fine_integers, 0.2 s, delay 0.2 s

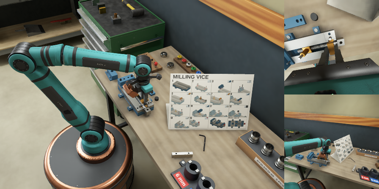R 335 -159 916, 4 -4 -100, 0 -100 4, 19. Camera -142 -941 1842, 36 62 -70, 87 -50 1
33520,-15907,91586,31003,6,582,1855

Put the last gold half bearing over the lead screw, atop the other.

33335,-16134,90829,30975,-97,558,0
